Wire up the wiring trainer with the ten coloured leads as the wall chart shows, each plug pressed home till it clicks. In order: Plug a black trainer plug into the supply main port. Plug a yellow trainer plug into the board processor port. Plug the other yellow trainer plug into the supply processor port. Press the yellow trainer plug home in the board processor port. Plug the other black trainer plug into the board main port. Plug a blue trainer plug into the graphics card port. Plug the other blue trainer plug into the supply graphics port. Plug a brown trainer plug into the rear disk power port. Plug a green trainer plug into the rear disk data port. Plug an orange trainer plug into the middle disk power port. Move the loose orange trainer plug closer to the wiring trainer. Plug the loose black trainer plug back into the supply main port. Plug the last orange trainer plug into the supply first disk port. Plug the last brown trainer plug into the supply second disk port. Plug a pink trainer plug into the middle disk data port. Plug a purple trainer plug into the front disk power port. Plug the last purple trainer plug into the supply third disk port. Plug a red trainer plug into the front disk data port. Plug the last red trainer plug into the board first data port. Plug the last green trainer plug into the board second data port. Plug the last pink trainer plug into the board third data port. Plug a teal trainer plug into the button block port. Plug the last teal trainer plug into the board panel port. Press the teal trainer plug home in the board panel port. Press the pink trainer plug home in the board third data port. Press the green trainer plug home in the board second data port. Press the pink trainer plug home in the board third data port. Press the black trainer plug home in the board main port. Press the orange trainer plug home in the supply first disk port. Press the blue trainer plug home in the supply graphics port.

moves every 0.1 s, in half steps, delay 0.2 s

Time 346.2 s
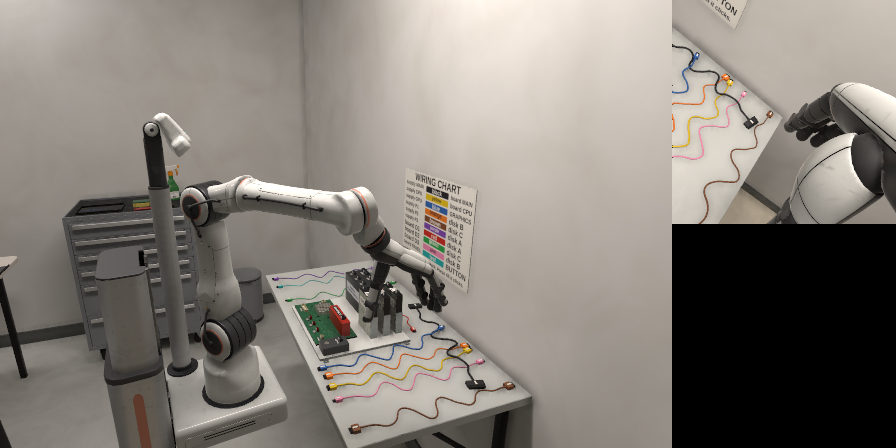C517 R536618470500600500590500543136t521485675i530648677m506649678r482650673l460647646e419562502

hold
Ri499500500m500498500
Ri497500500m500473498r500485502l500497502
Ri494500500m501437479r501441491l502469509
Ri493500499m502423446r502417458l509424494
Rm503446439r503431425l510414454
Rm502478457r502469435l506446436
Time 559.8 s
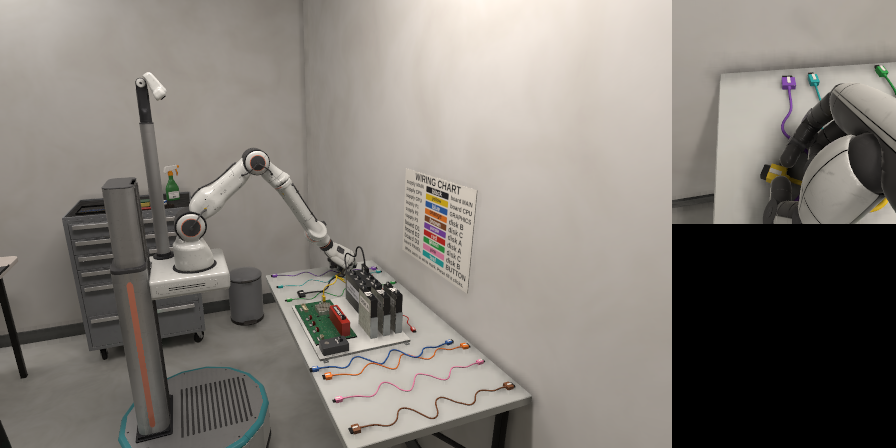C517 R506701722494587548598514488004t524547655i526582657m509562594r486558583l470558576e419560667

R494504501498500483500
R496504499497500482500m500502498r500502499l500501499
R497506498497500485500
R500506497499500489500
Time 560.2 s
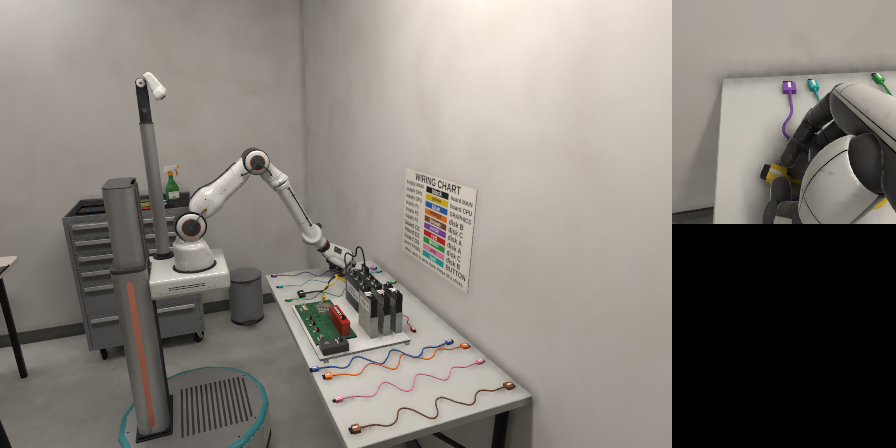C517 R506701722502588548599504488004t524547655i526582657m509563590r486559580l469559573e418560668

R500504497499500494500r500502499
hold
R498504499
hold
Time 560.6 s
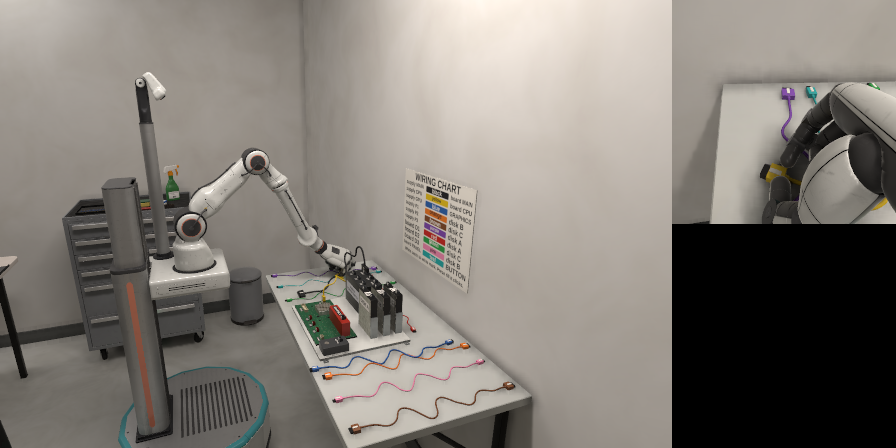C517 R506701722509588546599497488005t525547655i526582657m509564589r486561579l469560572e418561669

hold
Rt500505498i501496498
Rt500501500i500499500
Rt500499500i500501500
Rt500498500i500502500
Rt500497500i500503500
hold
Rt500498500
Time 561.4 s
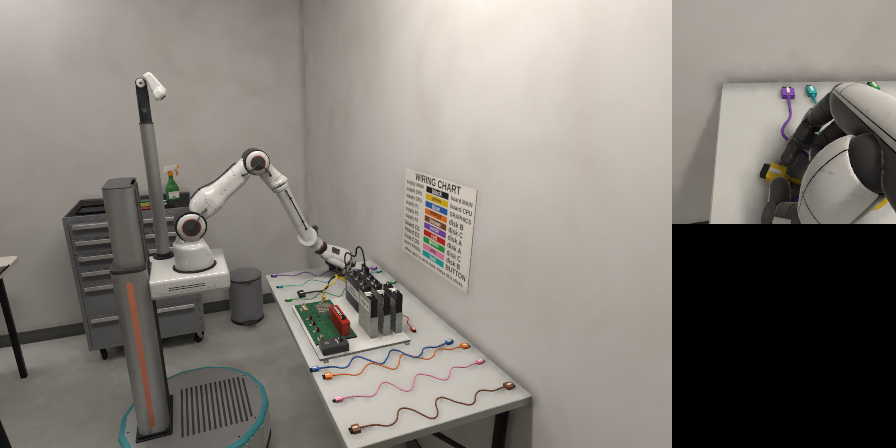C517 R506702722508588546599497488006t525546655i526583656m509564589r486561579l469560572e418561669

Rt499500500
Rt500501500
Rt500502500
hold
hold
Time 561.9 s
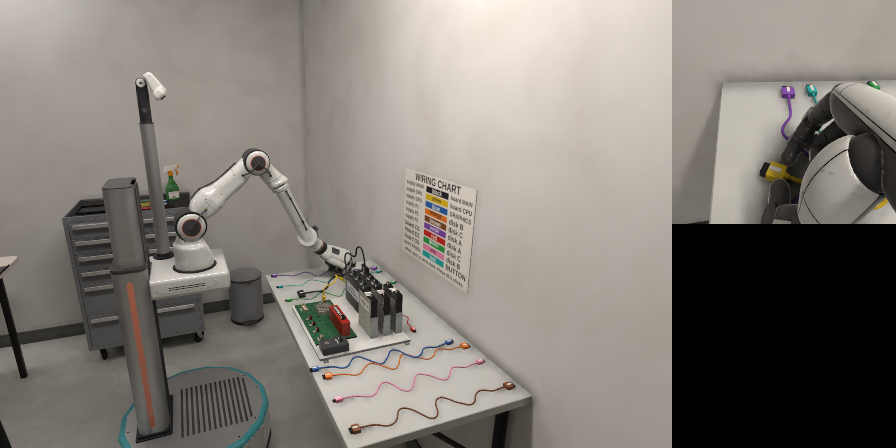C517 R506702722508588546599497488009t525544655i526585656m509564589r486561579l469560572e418561669

hold
Rt500504499i500498500m500498517r500496515l501496512
R499498502t499506499i500495500
Rt500501500i499500500
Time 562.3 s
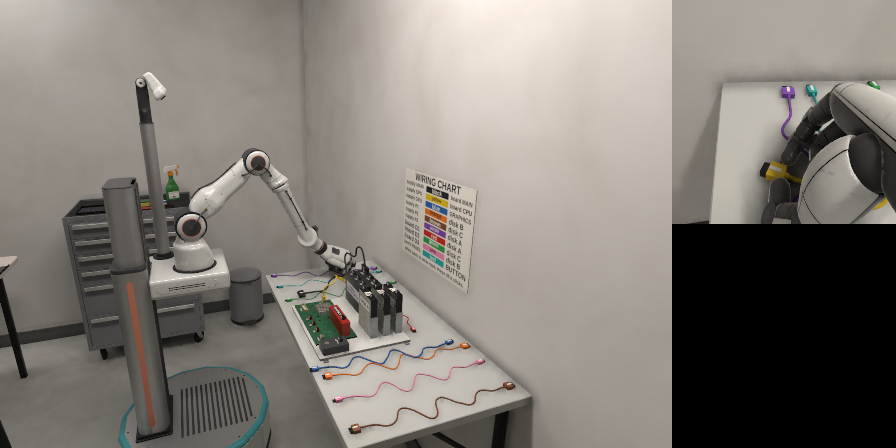C517 R506702722508588546599497488008t525545655i526585656m509564589r486561580l469559573e418561669

Rt501505498i501495497m499500501r500500501l501500501
Rt501511495i502489494m500499495r500500496l501501496
Rt502516493i503485492
Rm500500495r500500496l501501496
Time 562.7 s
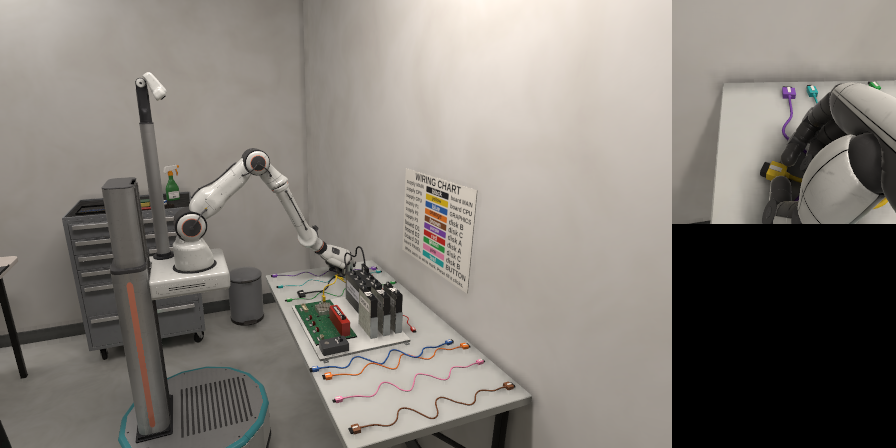C517 R506702722508588546599497488004t525547655i526584656m509562604r486557593l470556584e418561670

Rt502517492i503485492m500500495r500500496l501501497
Ri503485493r500500496l501501497
Rm500500496r500501496l500501497
Rm500500496r500501496l500500497
